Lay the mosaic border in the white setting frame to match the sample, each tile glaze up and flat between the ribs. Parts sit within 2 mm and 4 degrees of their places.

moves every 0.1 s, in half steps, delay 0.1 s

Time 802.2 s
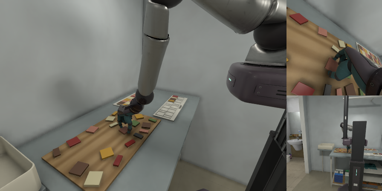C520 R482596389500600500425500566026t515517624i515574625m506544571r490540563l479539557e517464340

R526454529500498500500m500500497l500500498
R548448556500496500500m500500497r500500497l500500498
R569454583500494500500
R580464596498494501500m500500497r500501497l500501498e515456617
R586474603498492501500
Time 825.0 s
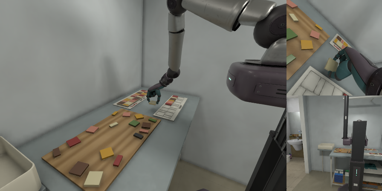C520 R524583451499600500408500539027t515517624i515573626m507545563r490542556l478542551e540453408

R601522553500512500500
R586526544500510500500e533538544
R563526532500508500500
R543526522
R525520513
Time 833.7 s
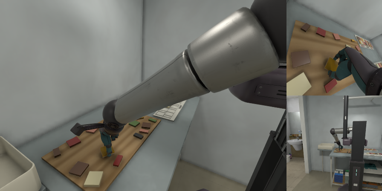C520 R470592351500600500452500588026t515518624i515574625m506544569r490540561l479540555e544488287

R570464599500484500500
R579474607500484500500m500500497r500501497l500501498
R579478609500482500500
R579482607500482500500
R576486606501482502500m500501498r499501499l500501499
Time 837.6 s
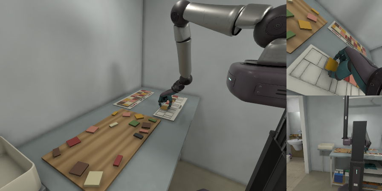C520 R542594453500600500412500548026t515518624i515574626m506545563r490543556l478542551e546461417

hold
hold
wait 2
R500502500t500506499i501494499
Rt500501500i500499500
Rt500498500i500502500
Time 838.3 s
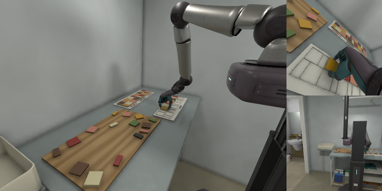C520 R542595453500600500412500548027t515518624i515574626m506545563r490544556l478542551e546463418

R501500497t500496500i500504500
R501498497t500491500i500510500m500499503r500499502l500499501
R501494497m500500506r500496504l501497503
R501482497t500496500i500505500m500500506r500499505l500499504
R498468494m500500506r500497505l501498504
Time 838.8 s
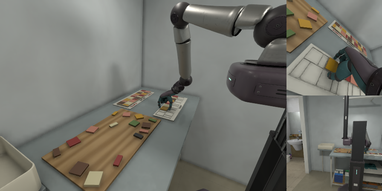C520 R542595453500600500412500548039t514510625i515583626m506544566r490542557l478541552e546463418

R487452473500496500500m500499505r500500506l501499506
R472444446500494500500m500499504l501499504
R456448417500490500500m500500503
R448458397500488500500r500500502l500500501e461450431
R442472386500488500500l500500501e454462424
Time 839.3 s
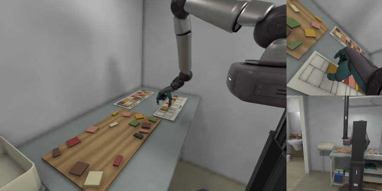C520 R538585445500600500411500545040t515509624i515584626m506543573r490541565l479539558e543452411

R439482383500488500500e451472421
R439490383500488500500e454482422
R439496383500488500500e455488420
R441504383500488500500e454496416
R440508385500488500500
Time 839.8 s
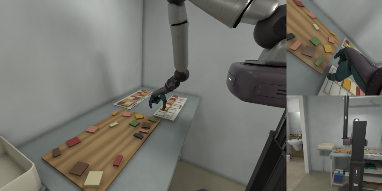C520 R524581420500600500407500536040t515509624i515584626m506544574r490540566l479539559e533446394

R442514386500488500500
R443520390500488500500
R452526404498490501500
R460530421498492501500
R472532446500494500500
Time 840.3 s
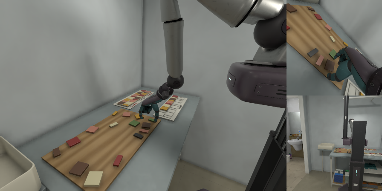C520 R511585394500600500404500528040t515509624i515584626m506544574r490540566l479539559e524448376

R483532466
R493526483
R498518494
R502508499
hold
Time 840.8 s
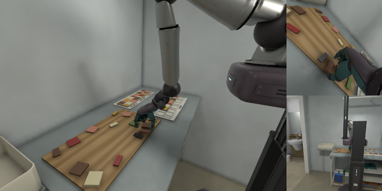C520 R506591387500600500403500525040t515509624i515584626m506544574r490540566l479539559e520454370

hold
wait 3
R503500503
hold
hold
R503498501
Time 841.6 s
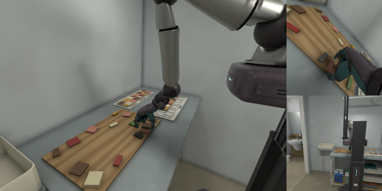C520 R506592387500600500403500525040t515509624i515584626m506544574r490540566l479539559e520455370

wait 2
R503512501t500504500i500496500e494516496
R503524501
R502524499t500504500i500496500
R503514501t500504500i500495500
Ri500495500
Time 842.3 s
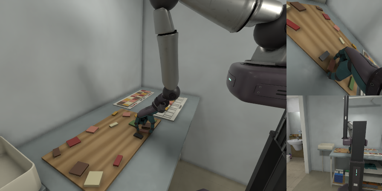C520 R507595387500600500403500525034t515513624i515581626m506544574r490540566l479539559e519458370

R503500501t500503500i500495500
Rt500504500i500494500
Rt500504500i500494500
Rt501500500i501498500
Rt501504499i501494499m500500499r500500499
Rt501509499i502490498m500500497r500500497l500501498
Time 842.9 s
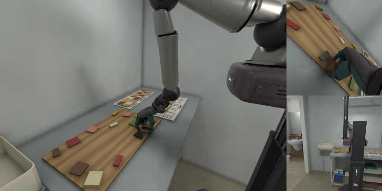C520 R506596387500600500403500525028t515516625i515575626m506544574r490540566l479539559e519459370

R502498499t500512498i501487497l501500497
R503484501m500500497r500500497l501500497
R504468507t501513498m500500497r500500497l501501498
R516450529500504500500i501489498m500500497r500500497l500500498
R532440555498508501500m500500497r500500497l500500498
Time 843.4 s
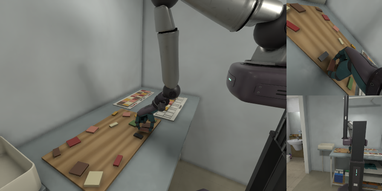C520 R507593388500600500403500525027t515517624i515573625m506544570r490540562l479540556e520457370

R548444583498512501500
R559458605500512500500m500500497r500500497l500501498
R564474614500514500500e539482582
R565484618500514500500e540494584
R565492618500514500500m500500497r500501498l500501498e542504585
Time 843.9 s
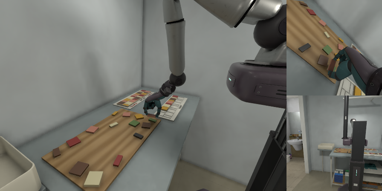C520 R518583408500600500406500534026t515517624i515573625m506544566r490540558l479540553e528447384

R566500619500512500500e545510588
R567510617500512500500e544520584
R564518614500512500500m500501499r499501499l500501499e540528577
R556524600500512500500
R546530582500510500500
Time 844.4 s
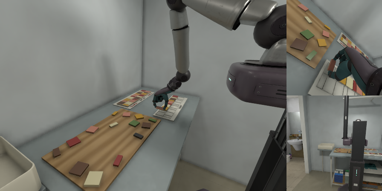C520 R532585434500600500410500543027t515517624i515573625m506544563r490541556l478542551e537450403

R534532558500508500500t500512498r500502500
R522530537
R513524519
R507516508
hold
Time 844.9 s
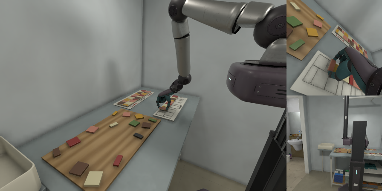C520 R538591445500600499412500547027t515517624i515573625m506545563r490543556l478542551e542458412

hold
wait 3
R499500498
R499500496
hold
hold
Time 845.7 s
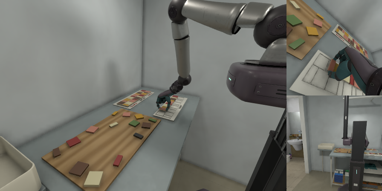C520 R537592445500600500412500547027t514517624i515573625m506545563r490543556l478542551e542459413

hold
R502504499
R502510499
R502512499
R502510499
hold
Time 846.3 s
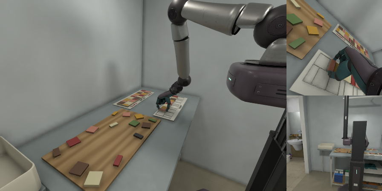C520 R537594445500600499412500547027t514517624i515573625m506545563r490543556l478542551e542460413

R502502499
hold
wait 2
R502502499t501506499i501494499
Rt500499500i500499500
R500502500t500498500i500502500
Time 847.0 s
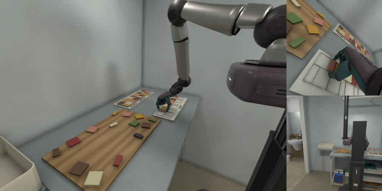C520 R538595445500600499412500547028t515517624i515573625m506545563r490543556l478542551e541461413

Rt500496500i500504500
R501498497t500492500i500510500m500499503r500499502l500499501
R501494497t500493500m500499507r500498505l501497503
R501482497t500497500i500506500m500499509r500499504l500499504
R498468494r500497504l500499503
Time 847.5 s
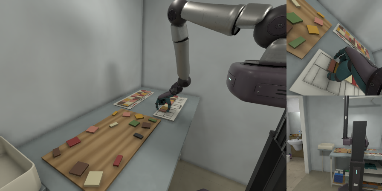C520 R537595445500600499412500547040t514509624i515583625m506544567r490542559l478540553e541461413

R485450473500494500500m500500505r500498504l500499506
R471438449500486500500
R453444419500480500500e473442437
R440458400500478500500r500500502l501500501
R432478388500478500500
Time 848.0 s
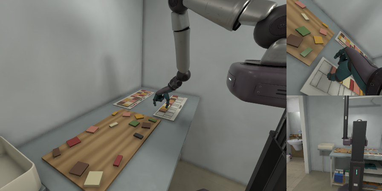C520 R531584435500600500408500540039t515509624i515584625m506543574r490540564l478539559e540451407

R431490386500476500500
R431504386500476500500r500501501
R434514389500478500500
R441526403500480500500e456522436
R453534421500484500500
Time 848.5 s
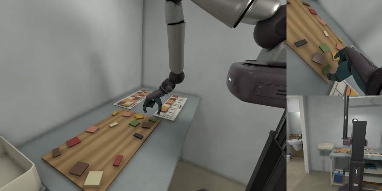C520 R516583410500600500403500523039t515509624i515584625m506543574r490540566l479539559e531447390

R470538447500488500500
R483536468499492503500
R493528485
R498520494
R502510499500500500500
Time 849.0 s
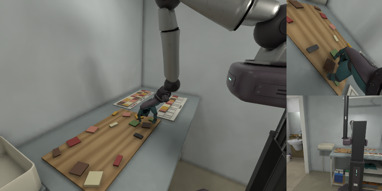C520 R510591400500600500401500515039t515509624i515584625m506543574r490540566l479539559e524454383

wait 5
R503498501
hold
hold
R503512501t500505500i500495500
R503524501
R503524501i500495500
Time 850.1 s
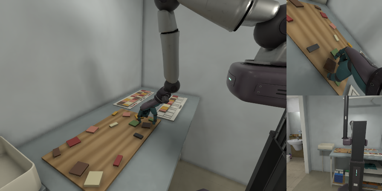C520 R510592400500600500401500515038t515510624i515583625m506543574r490540566l479539559e524456384

R502514499t500504500i500495500
Ri500495500
Rt500504500i500495500
Rt500504500i500495500
Rt501500500i500499500
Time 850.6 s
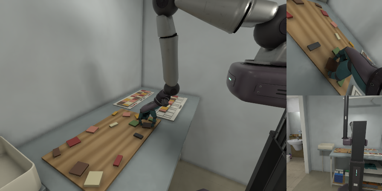C520 R510596400500600500401500515028t514517624i515575626m506543574r490540566l479539559e523459384

Rt501504500i501495500
Rt501508499i501491498m500500497r500500497l500500498
Rt501512499i502488498
R503498501i501489498m500500497r500500497l501500497
R503486501t501513498i501488498m500500497r500500497
R506470506500502500500m500500497r500500497l501501497
R519450525500508500500m500500497r500500497
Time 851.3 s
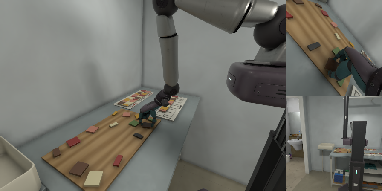C520 R510595400500600500401500515026t515517625i515574625m507543570r490540562l479539556e523459384

R536440552500516500500m500500497r500500497l500500498
R554446581500524500500m500500497l500500498
R566462600500526500500t500512498m500500497r500501497l500500498e541470556
R574482611500528500500e540492565
R572498611500526500500m500501498l500501499e537510568
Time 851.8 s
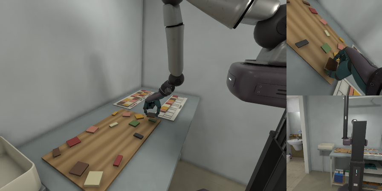C520 R518585413500600500404500528026t515518624i515574625m507544565r491540558l479540553e530449391

R566512600500524500500
R556524583500522500500r499501499l500501499
R543530560500518500500
R528532539500512500500
R515528520r500502499l500501499
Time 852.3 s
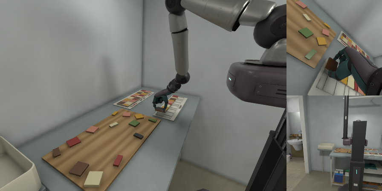C520 R531588434500600500411500545026t515518624i515574625m507545563r490542556l478541551e537454405

R507520508
R503510501
hold
hold
hold
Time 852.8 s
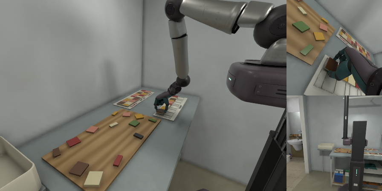C520 R533592437500600500412500547026t515518624i515574625m507545563r490543556l478542550e537458407

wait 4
R502504499
R502510499
R502512499
R502510499
hold
hold
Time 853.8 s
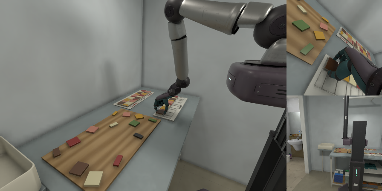C520 R533594437500600500412500547026t515518624i515574625m507545563r490543556l478542550e537460408

R501500497
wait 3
R502502499t500509499i501491499
Rt500503500i500497500
R502502499t500499500i500501500
Rt500496500i500503500
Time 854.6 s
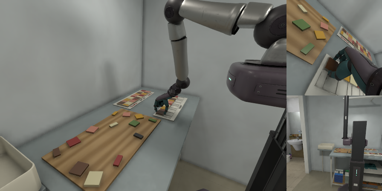C520 R533595437500600500412500547027t515518624i514575626m507545563r490543556l478542550e537461408

Rt500494500i500504500
R502496499t500490500i500509500m500499505r500498504l500498504
R502484499t500490500i500507500m500500506l500499503
R494468496t501494500m500500506r500498507l501498506
R471454482501498502500t501500500m500500506l501499502
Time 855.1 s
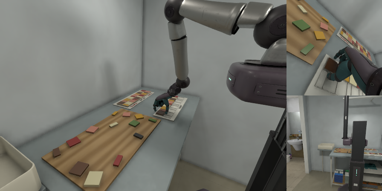C520 R533593437500600500412500547041t514508624i514584626m507544568r490541559l478540553e537460408

R439448467501496502500m500499505l501498503
R411452451500492500500t500502500r500500502l501499503e474448433
R393462442500490500500i501500500r500500502
R385472436500490500500r500500502l500500502
R382480435500492500500
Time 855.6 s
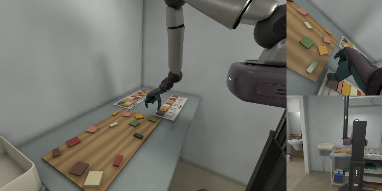C520 R519584429500600500410500543040t515509624i515584626m507543574r490541564l479538558e534449397

R383486437500492500500r500499501l500501501
R380490436500492500500
R380494436500490500500
R380496436500490500500
R383500437500490500500
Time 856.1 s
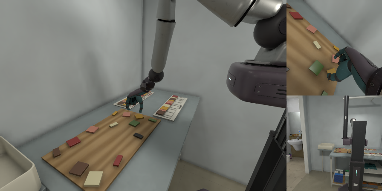C520 R489581413500600500407500536040t515509624i515584626m507543574r490540566l479539560e528446383

R383502437501492502500
R383506437501490502500
R383508437501490502500
R383514439500490500500
R386518440500492500500
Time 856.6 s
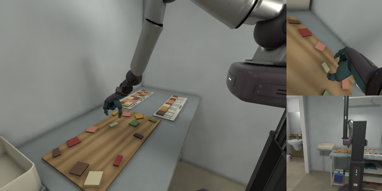C520 R462583399500600500404500529040t515509624i515584626m507543574r490540566l479539560e523451374

R399522447501494502500
R416524454501494502500
R441528467
R462528479501496502500
R482524489
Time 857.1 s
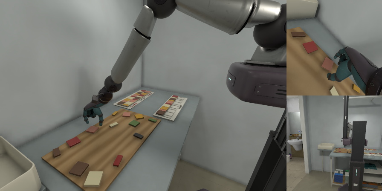C520 R442589389501600500403500525040t515509624i515584626m507543574r490540566l479539560e518463371

R492516496
R500508500
hold
hold
hold
hold
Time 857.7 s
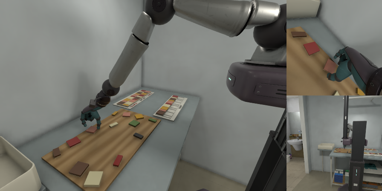C520 R440592388500600500403500524040t515509624i515584626m507543574r490540566l479539560e517468370

hold
R504498501
hold
hold
R503498501
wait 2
R503512501t500505500i500496500
R503524501
R504524501i500496500
R503512501t500504500i500495500
Ri500495500
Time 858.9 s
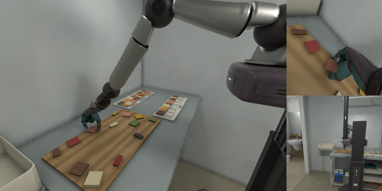C520 R440595388500600500403500524033t515513624i515580626m507543574r490540566l479539560e516471370

Rt500503500i500495500
Rt500504500i500495500
Rt500504500i500494500
Rt500501500i500497500
Rt500506499i500493498m500500499r500501499l500500499
Rt501510498i501489497m500500497r500500497l500500497
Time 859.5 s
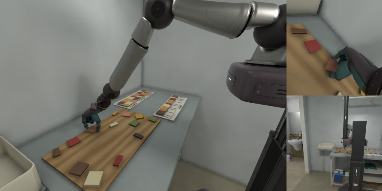C520 R440596388500600500403500524028t515516625i515575626m507543574r490540566l479539560e516471370

R504496501t501512498i501489498
R505484503t501513498i501489498m500500497r500500497
R511470507m500500497r500500497l501501498
R531458526500502500500m500500497l501501498
R559456546501504502500m500500497r500500497l501501498
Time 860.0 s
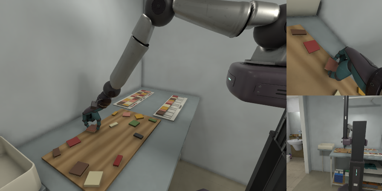C520 R441594388500600500403500524026t515517624i515574625m507543570r490540562l479540556e517469370

R583460568m500500497r500500497l500500498e523440531
R598468575499504503500
R604474582499506503500t500512498m500500497r500501497l500500498
R604480582499506503500
R604484582501504504500
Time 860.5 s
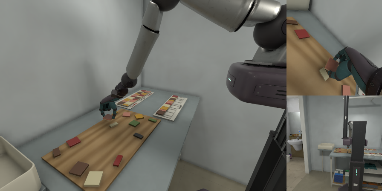C520 R460585404498600500404498528026t515518624i515574625m507543565r491540558l479540553e521456377

R605488584501504502500i502488498m500501499r499501499l500501499
R605488584501504502500
R605490584501506502500e537484564
R607492583501506504500m500501499r500502499l500501499e537488562
R607494583501506504500e539494563
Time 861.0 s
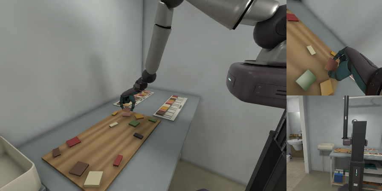C520 R483583423495600502405495531026t514518624i516574625m507544563r490542556l478541552e529450390

R605494584e545496567
R605494584501504502500
R605496584501506502500
R605498584501506504500
R605498584501506504500
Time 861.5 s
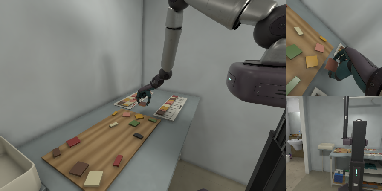C520 R506582442493600503407493535027t514518624i516574625m507545563r490543556l478542551e539449405

R607498583
R606500581501504502500
R605500584501506504500e555520554
R604502582501506504500
R604502582501506504500
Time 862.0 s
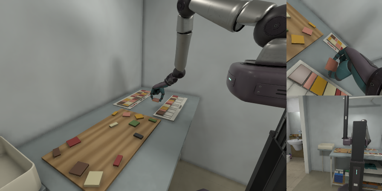C520 R530582461491600504408490539027t514518624i516574625m507545563r490543556l478542551e552452419

R604504582
R604502582501504504500
R604504582501506504500
R604506582503506503500
R604508580503506501500
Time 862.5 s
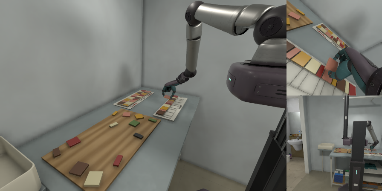C520 R553583480488599505410487542027t514518624i516574625m507545563r490543556l478542551e566458429

R604510580503506501500
R604512580503506503500t502512498
R601514577
R590516570501504504500
R575518558501504502500
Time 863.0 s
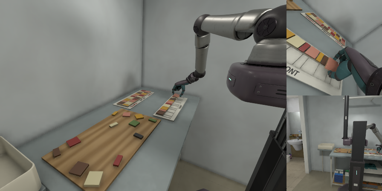C520 R575586499487599507412485545027t515518624i516574625m507545563r490543556l478542551e581469437

R558518544503504501500
R542518531
R525516517
R513512508
R505506503
